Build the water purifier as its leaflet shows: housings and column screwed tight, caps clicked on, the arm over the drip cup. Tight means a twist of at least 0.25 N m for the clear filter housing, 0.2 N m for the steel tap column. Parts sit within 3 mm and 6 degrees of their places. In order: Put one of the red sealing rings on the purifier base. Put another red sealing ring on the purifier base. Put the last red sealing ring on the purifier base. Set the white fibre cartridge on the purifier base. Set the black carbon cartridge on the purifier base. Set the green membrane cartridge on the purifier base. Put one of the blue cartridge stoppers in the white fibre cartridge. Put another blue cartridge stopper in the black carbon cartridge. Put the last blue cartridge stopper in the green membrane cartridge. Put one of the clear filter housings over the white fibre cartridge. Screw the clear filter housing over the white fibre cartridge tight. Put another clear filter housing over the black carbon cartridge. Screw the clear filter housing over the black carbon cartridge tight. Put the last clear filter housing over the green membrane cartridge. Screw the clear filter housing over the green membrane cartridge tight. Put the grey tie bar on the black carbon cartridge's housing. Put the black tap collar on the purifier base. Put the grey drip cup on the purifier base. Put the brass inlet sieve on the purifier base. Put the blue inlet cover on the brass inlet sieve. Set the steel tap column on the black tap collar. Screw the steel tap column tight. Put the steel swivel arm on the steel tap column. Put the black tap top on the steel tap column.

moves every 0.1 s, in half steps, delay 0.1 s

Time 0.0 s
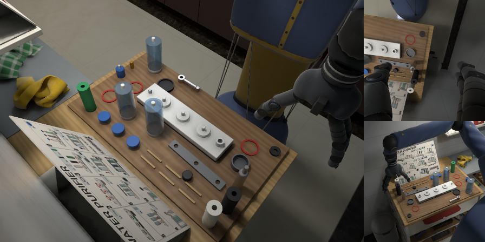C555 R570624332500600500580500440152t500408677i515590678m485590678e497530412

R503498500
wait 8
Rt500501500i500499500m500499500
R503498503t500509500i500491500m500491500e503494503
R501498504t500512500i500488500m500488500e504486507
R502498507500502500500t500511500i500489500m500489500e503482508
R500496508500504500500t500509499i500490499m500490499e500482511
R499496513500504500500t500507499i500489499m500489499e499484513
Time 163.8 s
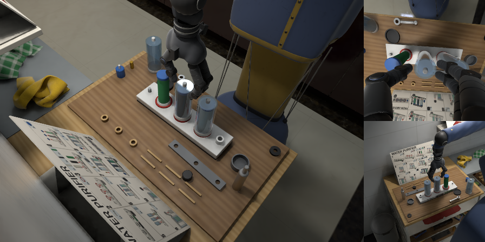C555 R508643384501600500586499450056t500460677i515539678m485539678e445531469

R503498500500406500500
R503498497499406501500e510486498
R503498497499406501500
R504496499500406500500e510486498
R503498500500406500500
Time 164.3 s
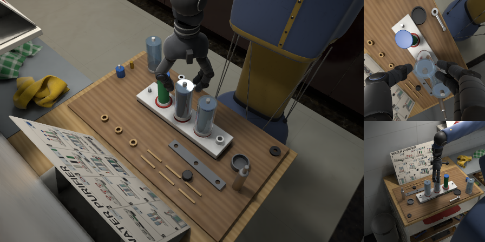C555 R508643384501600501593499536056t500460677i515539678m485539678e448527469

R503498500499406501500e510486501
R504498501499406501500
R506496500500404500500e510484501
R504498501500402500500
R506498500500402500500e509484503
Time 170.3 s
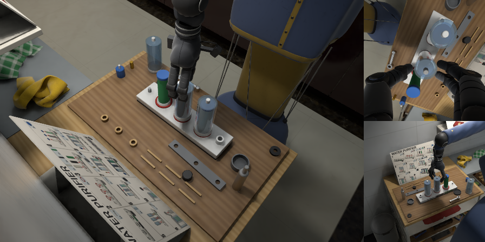C555 R509644384500600499478499402056t500460676i515540678m485538678e442538468

R501492501500408500500e503488506
R500494500500406500500e504486504
R501494499500406500500
R503496500500406500500
R503498500500406500500e507488501
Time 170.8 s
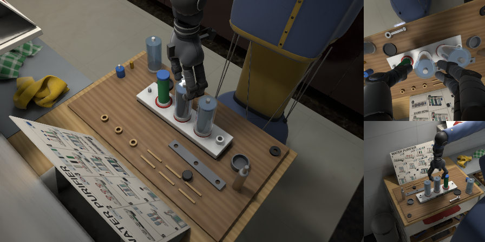C555 R509643384501600500562499421056t500460676i515540678m485539678e444534469

R501498499500406500500
R501496499499408501500
R503498500499408501500e508486500
R503498500500406500500
R504496499500406500500
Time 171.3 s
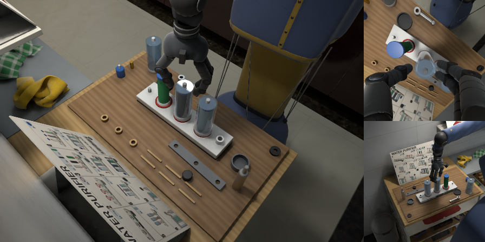C555 R508643384501600501600499498056t500460676i515540678m485539678e446529469

R504498499500406500500e510486498
R504498499499406501500
R504496499499406501500e510484501
R503498500500404500500
R503496500500404500500e510484501
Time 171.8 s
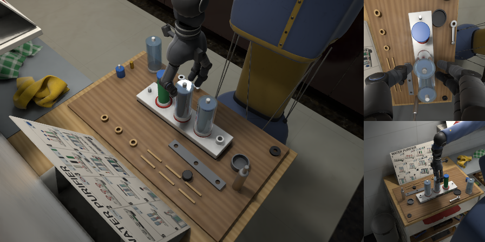C555 R509643384500600501564499577056t500460676i515540678m485539678e449525468

R503496500500404500500
R506498500499402501500
R506498500499402501500e509484503
R504496501500402500500
R504496501500402500500e509484506
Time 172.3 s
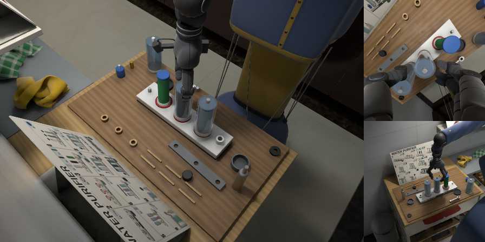C555 R509643384499600501477499597056t500460676i515540678m485539678e453520469

R504498501500402500500
R503498503500404500500e509486506
R504498501500402500500
R504496501500402500500e507486507
R503498503500402500500
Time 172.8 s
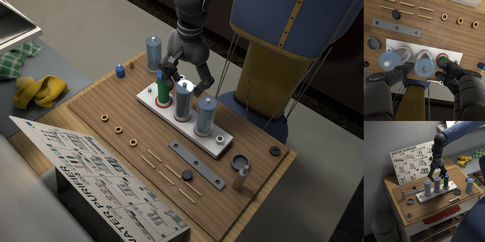C555 R509643384499600500408499540056t500460676i515540678m485539678e456515470

R503498503500402500500e507486507
R503500500500404500500t500503500i500496500m500497500
R503502500499404499500t500505500i500495500m500495500e507488504
R501504501499402499500i500495500m500495500
R501502501500424500500t500505500i500495500m500495500
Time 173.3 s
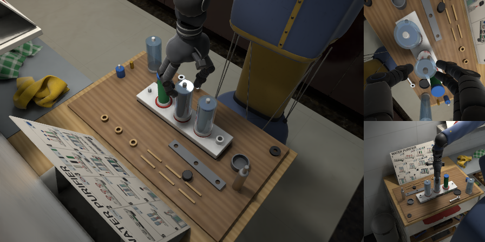C555 R509644384500600499413500451050t500463676i515536678m485535678e459511471

R503500500500464500500i500496499m500497499
Rt500512497i500489498m500491498
Rt500521493i500483495m500484495
Rt500524492i500481495m500481495
R504498501500522500500t500525492i500480495m500481495
R504498501500560500500e493512499
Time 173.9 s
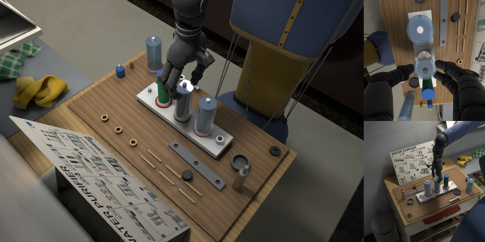C555 R509645384500600499421500439046t500466676i515534678m485534677e459511471

R503498500500586500500
R503498500500594500500
R503498500500594500500e487520493
R503498500501594501500
R503498500501594501500
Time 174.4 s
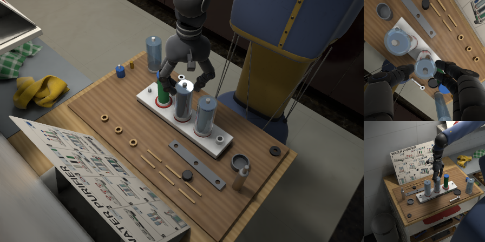C555 R509645384499600499401499515046t500466676i515534678m485533677e456515469

R503498500500596500500e486522497
R501498501500596500500
R501498501500594500500e487520496
R501498501500594500500
R501498501500594500500e487520496
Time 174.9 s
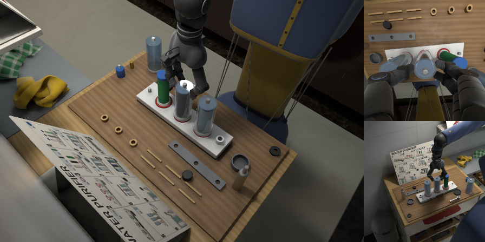C555 R509645383499600500450499587045t500465676i515534678m485533677e453520469

R500498503500594500500
R500498503501596501500e486520497
R500498503503590500500
R501498504500566500500
R501498504500546500500e493510502
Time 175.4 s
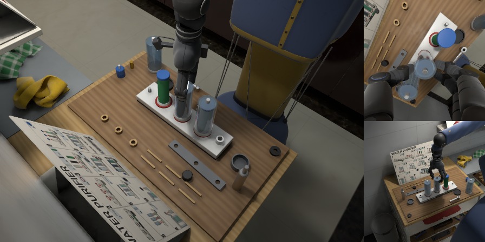C555 R509645383500600501533499594045t500465676i515534678m485533677e450524468

R501498504501536501500
R503498503501534501500
R503498503500534500500
R501498504500534500500
R501500504501534499500
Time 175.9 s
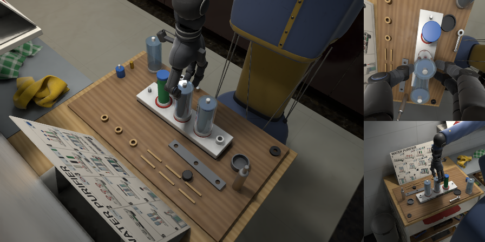C555 R509645383500600501563500577045t500465676i515534678m485533677e449526468

R501500504501534499500e496508501
R501498504500534500500
R503498500500498500500
R503498500
hold
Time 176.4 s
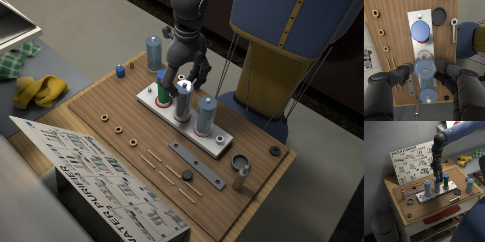C555 R508645383500600501574499567046t500465676i515534678m485533678e448527468

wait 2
Rt500521494i500484496m500485497
Rt500509498i500493499m500493499
Rt500499500i500501500m500501500
Rt500498500i500502500m500502500
Rt500497500i500503500m500503500
Rt500497500i500504500m500504500
Rt500496500i500504500m500504500
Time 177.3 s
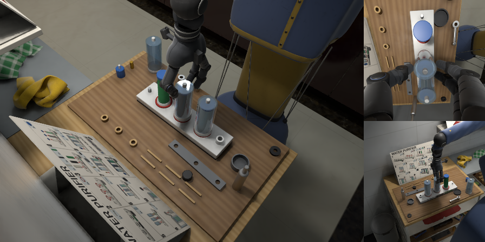C555 R508645383501600501574499567053t500462676i515537678m485537678e448527468

hold
hold
Rm500501500
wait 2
R500486506500496500500t500497500i500502500m500503500
R496470516500486500500
